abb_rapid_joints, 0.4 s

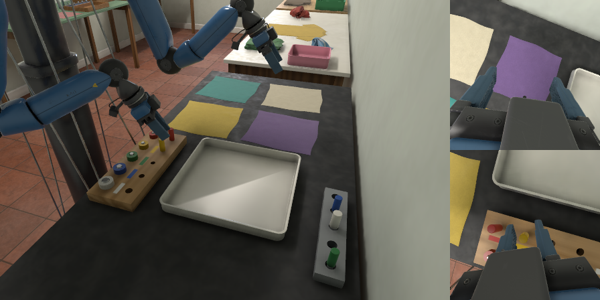R joints -52 -29 135 -13 -79 25, 288 -30 109, 45 22 -87, 43 -90 0, 34. L joints 8 12 122 -1 -99 1, 569 291 250, 57 10 -82, 17 -98 0, 92. Torso joints 722. Base. Camera 711 -716 594, -25 78 -58, 95 31 0
T_ROB_R: MoveAbsJ [-51.5,-28.6,134.9,-12.6,-79.1,25.3], vmax, fine, tool0;
T_ROB_R: g_MoveTo 33.7;
T_ROB_L: MoveAbsJ [8.3,12.2,121.8,-1.0,-98.8,1.3], vmax, fine, tool0;
T_ROB_L: g_MoveTo 92.0;
Set_torso [721.6];
Set_base [0.0,0.0,0.0];

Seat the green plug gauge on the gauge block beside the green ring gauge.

T_ROB_R: MoveAbsJ [-32.5,-18.7,134.2,-3.7,-85.9,6.5], vmax, fine, tool0;
Set_base [-0.1,-0.1,0.0];
